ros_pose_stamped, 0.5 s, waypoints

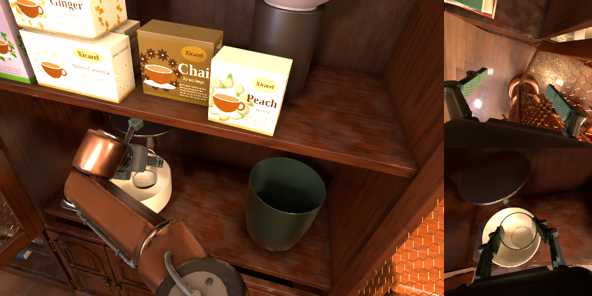R 820 -213 232, 69 9 -72, 14 -99 1, 76. L 561 249 449, 0 0 -100, 0 -100 0, 138. Camera 292 -523 798, 75 13 -65, 24 -97 8
right_pose: {position: {x: 0.8200, y: -0.2130, z: 0.2323}, orientation: {x: -0.925, y: -0.066, z: -0.374, w: 0.024}}
right_gripper: {position: 0.0764}
left_pose: {position: {x: 0.5611, y: 0.2488, z: 0.4488}, orientation: {x: -1.000, y: 0.000, z: -0.001, w: 0.001}}
left_gripper: {position: 0.1380}

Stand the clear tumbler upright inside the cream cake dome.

right_pose: {position: {x: 0.8210, y: -0.1665, z: 0.2293}, orientation: {x: -0.924, y: -0.067, z: -0.374, w: 0.025}}
right_gripper: {position: 0.0677}
left_pose: {position: {x: 0.5611, y: 0.2487, z: 0.4490}, orientation: {x: -1.000, y: 0.000, z: 0.000, w: 0.000}}
